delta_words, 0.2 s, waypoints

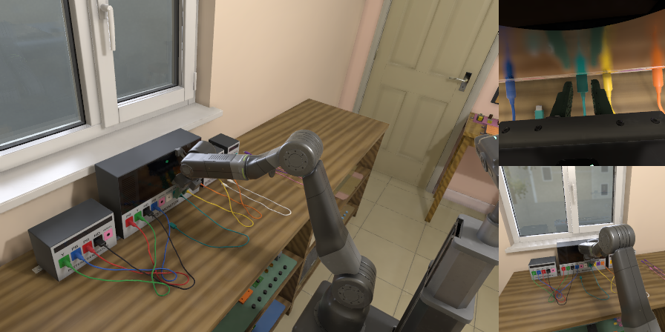R -170 777 1045, -35 91 24, 56 0 83, 26. Base. Camera 851, 6 52 85, 99 -11 0

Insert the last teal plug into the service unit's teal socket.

R right 9 up 18 near 18 tipaway 0 open 3 B500500500
